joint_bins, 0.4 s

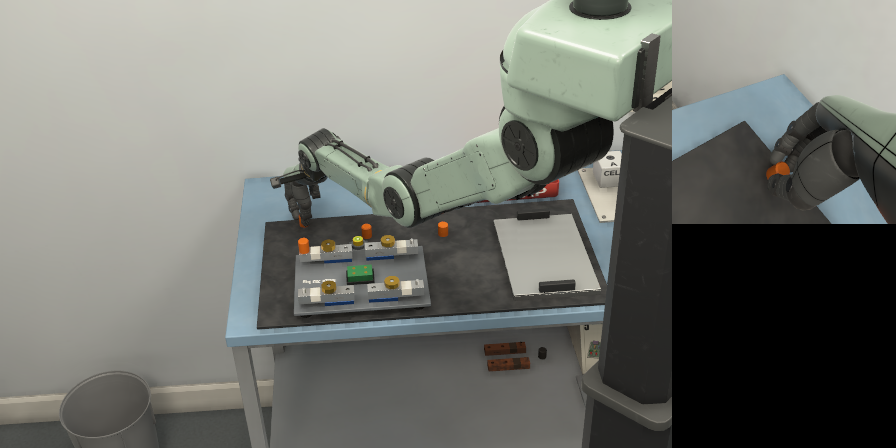R joints 13 45 39 -10 -48 17, 833 -179 37, 0 1 -100, 90 -43 0, 12, tips 20 39 148, 31 69 150, 8 72 150, -13 49 73. Torso joints 683. Base. Camera -502 911 1222, 61 -54 -58, -70 -71 -8

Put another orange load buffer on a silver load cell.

127 122 144 128 119 127 0 128 130 128 128 128 128 128 127 128 128 129 126 128 128 128 128
